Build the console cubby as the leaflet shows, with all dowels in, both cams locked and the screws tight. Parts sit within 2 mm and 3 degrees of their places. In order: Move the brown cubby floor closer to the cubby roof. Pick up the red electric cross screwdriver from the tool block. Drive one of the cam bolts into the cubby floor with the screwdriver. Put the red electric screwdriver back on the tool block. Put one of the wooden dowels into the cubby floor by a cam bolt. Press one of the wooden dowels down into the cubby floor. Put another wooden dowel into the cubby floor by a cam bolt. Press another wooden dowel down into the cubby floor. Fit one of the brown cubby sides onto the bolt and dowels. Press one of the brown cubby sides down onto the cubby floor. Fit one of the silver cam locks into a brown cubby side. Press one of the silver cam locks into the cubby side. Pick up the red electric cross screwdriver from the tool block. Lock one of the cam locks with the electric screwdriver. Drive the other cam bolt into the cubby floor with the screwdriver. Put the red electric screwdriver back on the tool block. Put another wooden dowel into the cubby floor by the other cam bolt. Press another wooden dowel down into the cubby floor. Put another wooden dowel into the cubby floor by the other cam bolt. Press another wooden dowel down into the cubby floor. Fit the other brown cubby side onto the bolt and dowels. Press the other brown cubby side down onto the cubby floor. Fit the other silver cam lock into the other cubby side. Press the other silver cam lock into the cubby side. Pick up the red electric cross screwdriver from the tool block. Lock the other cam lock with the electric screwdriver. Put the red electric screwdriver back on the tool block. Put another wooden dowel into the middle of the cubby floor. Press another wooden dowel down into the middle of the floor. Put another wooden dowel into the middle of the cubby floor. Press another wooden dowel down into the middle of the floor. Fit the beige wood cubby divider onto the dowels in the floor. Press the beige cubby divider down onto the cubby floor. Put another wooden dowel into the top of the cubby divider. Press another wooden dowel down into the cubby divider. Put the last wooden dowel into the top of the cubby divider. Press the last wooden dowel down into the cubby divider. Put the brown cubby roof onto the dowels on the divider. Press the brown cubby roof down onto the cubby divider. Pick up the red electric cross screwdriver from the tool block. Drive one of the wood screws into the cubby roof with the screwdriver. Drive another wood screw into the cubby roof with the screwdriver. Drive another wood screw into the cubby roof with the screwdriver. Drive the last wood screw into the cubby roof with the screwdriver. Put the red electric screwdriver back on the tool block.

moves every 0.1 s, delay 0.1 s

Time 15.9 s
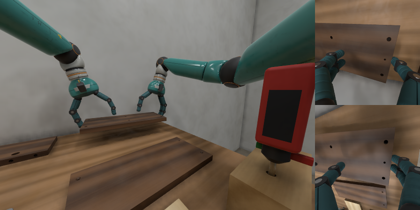C508 R491524375472595486585531543101t500440645i512559647m488559647e562486336 L442526349528595514415531456101t500560645i512442647m488442647e426457267

B497493500
Lt500483502 B497492500
B497492500
B497491500
Lt500482501 B497491500
